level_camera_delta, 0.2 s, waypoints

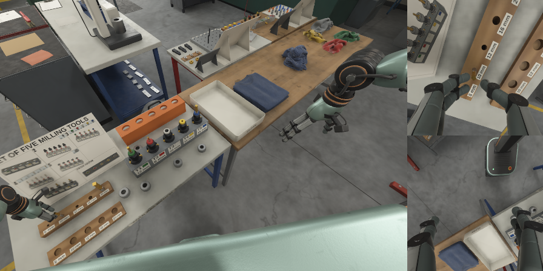R 337 454 327, 0 100 0, -99 0 -16, 126, tips 0 -75 146, 12 74 147, -12 74 147. L -644 779 137, 0 100 0, 87 0 -49, 18, tips 0 18 146, 12 -17 147, -12 -17 146. Base. Camera 875, 0 82 57, 100 0 0

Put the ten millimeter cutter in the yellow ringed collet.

R500500500500500500500i500500500m500500500 L500519500500500500498t500498500i500503500m500502500 B500500500
